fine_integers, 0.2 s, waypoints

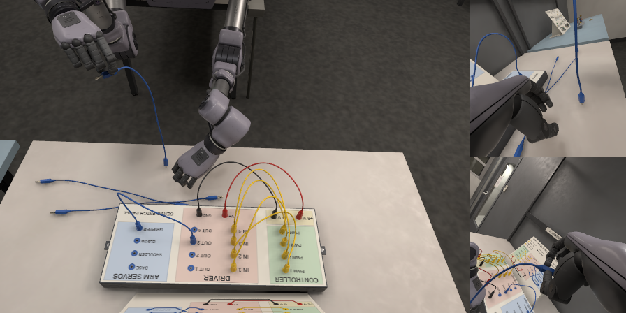R 688 -56 409, 40 35 -85, 68 51 53, 0, tips 15 35 108, 22 55 110, 5 45 63, -12 43 56, -28 40 51. L 673 73 61, -20 -22 -95, -68 74 -3, 31, tips 15 -24 124, 23 -70 125, 5 -70 125, -13 -71 122, -33 -71 109. Base. Camera 1213 189 839, -61 2 -79, -1 100 4
68806,-5608,40889,12559,25414,7508,7,1539,3495,10790,2161,5537,10978,500,4468,6292,-1177,4293,5599,-2775,4019,5109,67334,7307,6057,10360,-26721,1970,3134,1471,-2356,12411,2254,-7000,12534,500,-6980,12542,-1288,-7061,12187,-3304,-7076,10942,0,0,0

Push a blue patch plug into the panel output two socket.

68797,-5613,40881,12564,25413,7510,54,2002,5209,9880,2061,3836,9682,500,4476,6293,-1169,4301,5601,-2756,4030,5111,67333,7327,6063,10362,-26722,1969,3134,1478,-2335,12414,2245,-7006,12532,500,-6938,12535,-1334,-7062,12185,-3295,-7007,10943,24,-1,0
